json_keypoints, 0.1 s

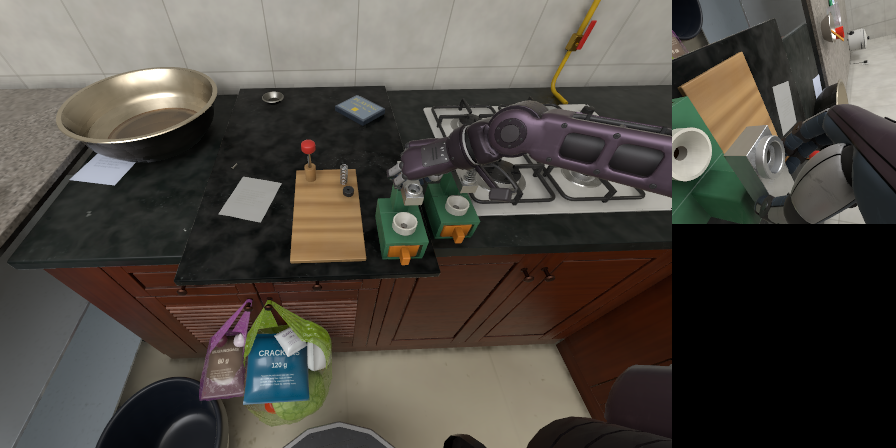R 514 -232 161, 51 -7 -86, 14 99 0, 27, tips 13 18 105, 20 58 105, 5 58 105, -9 36 47, -18 35 43. Base. Head -11 50. Camera 127 -18 541, 63 -12 -77, -19 -98 0
{"arm": {"points": [453.1, -223.2, 264.2, 510.6, -255.2, 161.1, 517.2, -208.4, 161.1], "thumb": [13.1, 18.3, 104.7], "index": [19.7, 58.2, 105.4], "middle": [5.1, 58.1, 104.9], "ring": [-8.6, 35.9, 46.7], "little": [-18.3, 35.3, 42.6]}, "base": [0.0, 0.0, 0.000], "head": [-0.191, 0.874]}

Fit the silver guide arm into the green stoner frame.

{"arm": {"points": [452.8, -223.0, 258.8, 511.3, -247.8, 155.7, 515.8, -215.6, 155.7], "thumb": [14.0, 34.3, 100.5], "index": [18.8, 50.0, 103.4], "middle": [4.7, 50.7, 102.2], "ring": [-8.7, 36.1, 46.4], "little": [-17.9, 34.9, 43.0]}, "base": [-0.2, 0.2, 0.000]}
